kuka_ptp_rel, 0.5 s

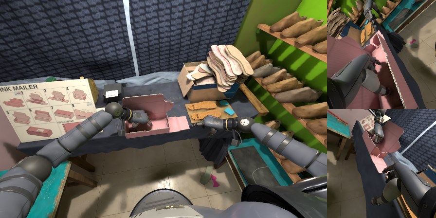R joints -6 63 -20 103 111 -34 -67, 435 -285 767, 19 28 -94, 57 75 34, 60, tips 15 -4 124, 15 98 125, 6 44 74, -10 40 66, -21 39 60. L joints 45 29 -62 89 70 -57 -44, 520 37 766, 15 1 -99, -7 100 0, 58, tips 13 3 124, 14 -96 126, 6 -44 73, -10 -41 65, -21 -40 58. Torso joints 668. Base. Head -10 50. Camera 123 -14 1376, 64 -11 -76, -17 -98 0

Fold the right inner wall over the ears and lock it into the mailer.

R: PTP_REL {A1 -4.20, A2 -18.65, A3 10.93, A4 -16.65, A5 15.42, A6 -12.88, A7 -30.58}
R: GRIP(60.6)
L: GRIP(58.9)
